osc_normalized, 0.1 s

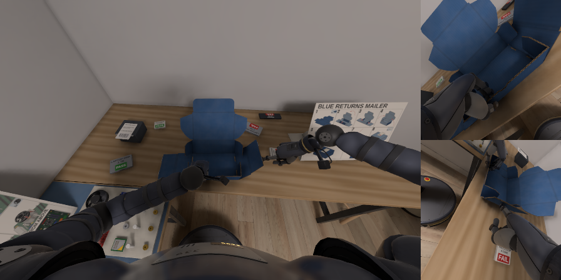R 420 -329 97, -7 -19 -98, 31 93 -20, 0, tips 30 83 88, 29 150 87, 5 40 64, -10 38 59, -21 38 54. L 387 24 47, -7 0 -100, -99 15 7, 2, tips 17 -35 123, 21 -54 125, 5 -52 122, -12 -49 120, -27 -52 109. Base. Head -1 52. Camera 126 -2 663, 61 -1 -79, -1 -100 0

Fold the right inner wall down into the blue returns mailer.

[-0.001, -0.002, -0.003, -0.009, -0.001, -0.004, 1.00, 0.000, 0.000, 0.000, -0.012, -0.015, 0.012, 0.000, 0.000, 0.000, 0.000, 0.000, 0.000, 0.000, 0.000, 0.000, -0.024, 0.003, 0.038, 0.000, 0.000, 0.000, 0.58, -0.002, 0.060, 0.010, -0.001, -0.073, 0.000, -0.003, -0.070, 0.011, 0.000, -0.071, 0.006, 0.000, -0.078, 0.000, 0.000, 0.000, 0.000, 0.000, 0.000]
